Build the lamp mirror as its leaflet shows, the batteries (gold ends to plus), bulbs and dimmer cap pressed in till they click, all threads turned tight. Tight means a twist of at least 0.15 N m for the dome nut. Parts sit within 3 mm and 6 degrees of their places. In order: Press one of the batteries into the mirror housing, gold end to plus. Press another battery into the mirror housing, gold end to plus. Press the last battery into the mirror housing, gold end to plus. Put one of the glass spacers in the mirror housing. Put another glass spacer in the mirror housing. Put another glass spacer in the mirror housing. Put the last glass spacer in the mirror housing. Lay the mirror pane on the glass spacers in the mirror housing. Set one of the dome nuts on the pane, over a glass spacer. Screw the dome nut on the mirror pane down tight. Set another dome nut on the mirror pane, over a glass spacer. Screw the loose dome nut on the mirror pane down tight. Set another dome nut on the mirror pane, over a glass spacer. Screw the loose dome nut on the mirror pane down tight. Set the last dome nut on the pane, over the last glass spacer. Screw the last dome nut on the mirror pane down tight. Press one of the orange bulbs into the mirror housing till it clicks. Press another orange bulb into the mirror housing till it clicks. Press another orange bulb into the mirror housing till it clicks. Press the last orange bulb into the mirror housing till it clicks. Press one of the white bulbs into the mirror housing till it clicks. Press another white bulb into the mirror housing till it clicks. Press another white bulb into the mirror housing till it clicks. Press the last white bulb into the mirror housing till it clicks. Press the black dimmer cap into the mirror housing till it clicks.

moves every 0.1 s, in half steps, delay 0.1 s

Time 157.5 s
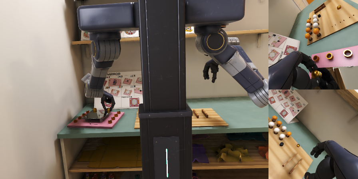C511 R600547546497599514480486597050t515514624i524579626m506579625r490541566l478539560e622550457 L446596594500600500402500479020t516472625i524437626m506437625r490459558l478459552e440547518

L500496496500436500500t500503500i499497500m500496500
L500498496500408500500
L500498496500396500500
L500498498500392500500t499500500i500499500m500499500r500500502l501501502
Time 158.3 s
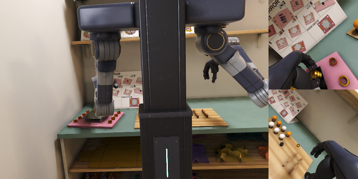C511 R600547546497599514480486597050t515514624i524579626m506579625r490541566l478539560e622550457 L446596594501600500505500400027t515474625i524433625m506433625r490460562l479461557e458566495

L500500500500400502500r500500502
L502500500498398502500r500500502l500500502e543492526
L500498500498394502500r500500502
L502498500498392502500t500498500i500501500m500501500r500500502
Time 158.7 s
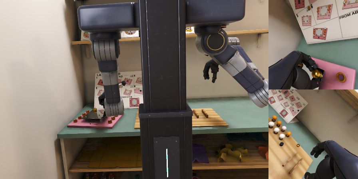C511 R600547546497599514480486597050t515514624i524579626m506579625r490541566l478539560e622550457 L446596594501600500567499426027t515474625i524433625m506433625r490459564l478461559e466566497

L500498500498390500500t501491498i499504499m500504499r500500501l501500499
L502498500500440500500t500496500i500504500m500503500r500500501l501500500
L502498500498528502500t501493498i499503499m500503499
L500500498498588502500t502483495i499507498m500506497r500500498l500499498
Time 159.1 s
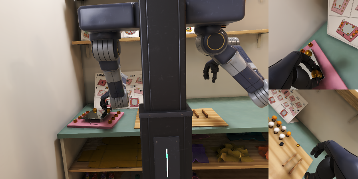C511 R601548547497599514480486597050t515514624i524579626m506579625r490541566l478539560e622550457 L446596594501600501595500470021t515471624i524436625m506435625r490460566l479461559e472560508

L498500496500608500500t503475490i498511496m500510495r500500497l500500497
L498498498500610500500t501474490i499513496m500511496
L498498500500608500500r500500497l501500497e449510471
L500496502502606500500i498515495m499511496r500500497e428500485
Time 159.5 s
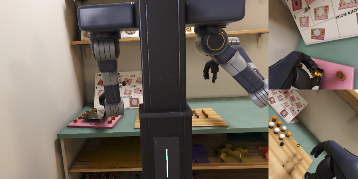C511 R600547546497599514480486597050t515514624i524579626m506579625r490541566l478539560e622550457 L446597594500600499546499411016t517468623i524436625m506437624r490460563l479461557e467566496

L500498500502604500500i498513496l501499498
L500498500500604500500t501478492i498511496m500509496r500500497l500500498e446484526
L500498500500606500500t501480493i498511497m500507497l500500498
L500498500500610498500t501482494i498510497r499499497l500500498
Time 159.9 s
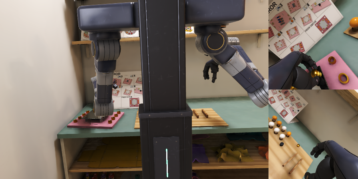C511 R600547546497599514480486597050t515514624i524579626m506579625r490541566l478539560e622550457 L445597594499600500461499408016t516468624i524437625m506438624r491460559l479460554e450563499

L500498500500610498500t500483494i499509497m500506497l500499498
L500498500500606498500t500488496i499506498m500504498r500500499l500500499
L502498500502598498500t500497499i500501500m500501500r500501501l500500501
L502498498502588500500t500501500i500499500m500499500r501501501
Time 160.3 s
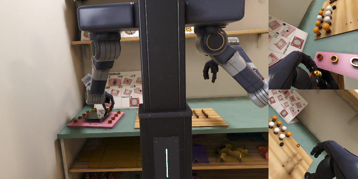C511 R600547546497599514480486597050t515514624i524579626m506579625r490541566l478539560e622550457 L445597594500600499410500456017t516469624i523437625m506438624r490459557l479460552e442554511

L502496498500562500500t500502500i500497500m500497500r500500501
L502496498500528500500
Lm500498500
Li500501500
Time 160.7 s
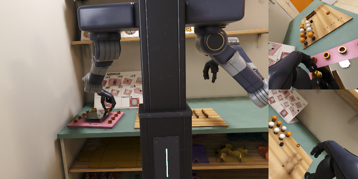C511 R600548546497599514480486597050t515514624i524579626m506579625r490541566l478539560e622550457 L446596594500600500400500492023t516473624i523434625m506435624r490460559l479460553e439541523

Li500501500
L498500498500476500500
L500500498500440500500t499498499
L500498496500416500500
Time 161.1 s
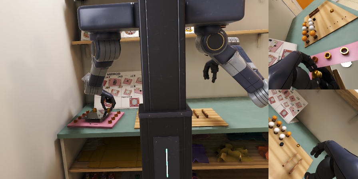C511 R600547546497599514480486597050t515514624i524579626m506579625r490541566l478539560e622550457 L445596594500600500402500478023t516472624i523435625m506435624r490460559l479460553e439543521

L500498496500404500500t500499500
L502498498500394500500
L502498500500390500500
L500498500500392500500
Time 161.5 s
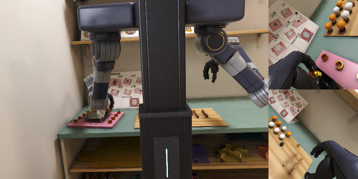C511 R600547546497599514480486597050t515514624i524579626m506579625r490541566l478539560e622550457 L446596594500600499444500417022t515472624i523435625m506434624r490460559l479460553e446560504

L500500500500394500500
L502500500500396502500e566518477
L500498500500396502500e580508498
L500500498500396502500e574496514
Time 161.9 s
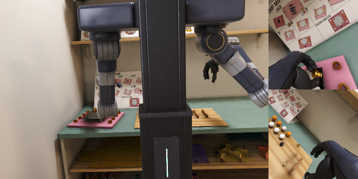C511 R600547546497599514480486597050t515514624i524579626m506579625r490541566l478539560e622550457 L446596594501600500521499402022t515472624i523435625m506434624r490460559l479460553e458566495

L502500498498394502500
L502500500498392502500t500502500i500501500m501501501r500500507l500501506
L500500500498390502500i500498500m501503501
L500500500498400502500
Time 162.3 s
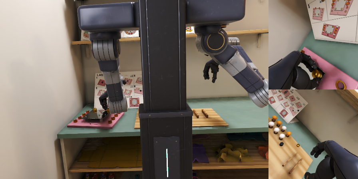C511 R600548546497599514480486597050t515514624i524579626m506579625r490541566l478539560e622550457 L445596594501600500585499448023t515473624i523435625m506435625r490460562l479461556e470564501

L502498500498474502500t501491499i500503500m500502499r500500501
L502498498500560500500t502479495i499510498m499506497r500500498l501499498
L500500496500600500500t502475492i499512497m499508496r500500497
L498498496500608500500t501476491i498511496m499511495r500500497l501499497
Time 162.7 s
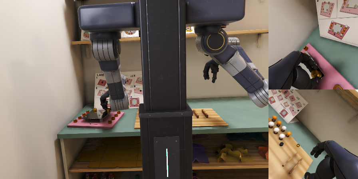C511 R601548546497599514480486597050t515514624i524579626m506579625r490541566l478539560e622550457 L446596594501600500585500447017t517469624i523437625m506436625r490460564l479461558e472562504

L496498498500608500500m500512495r500500497l501500498e460518460
L496498500502608500500t500477491i498513496m500514494r500500497l500500498e441510476
L498498500502604500500m500513495r500500497l500500498e431500493
L498498500502602500500t499478492i499511497m499512496r500500497l500500498
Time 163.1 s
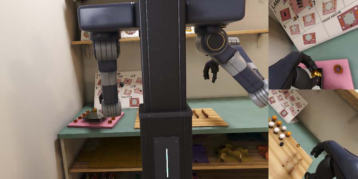C511 R600548546497599514480486597050t515514624i524579626m506579625r490541566l478539560e622550457 L446597594500600499520499402016t517468624i523438625m507437624r491460561l479460555e463567495

L498498500500604500500t499479493i499509497m499511496l500499498
L498498500500608498500t499482493i499508497m499509496r500499498l500499498
L498498500500610498500t499485495i499507498m500506497l500499498
L500498500502612498500t499488496i499505499m500505498
